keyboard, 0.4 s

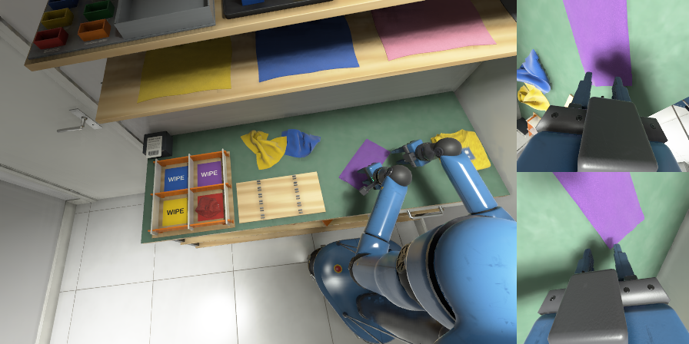R 495 972 449, -25 91 33, -40 -41 82, 40. L 341 972 364, -16 92 37, 42 40 -82, 40. Base. Camera 1044, -10 92 38, 99 11 0

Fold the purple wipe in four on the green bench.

R> a12 r5 s11 k7 e13 l2 z5 L> a15 r6 w31 k7 e13 l4 z5
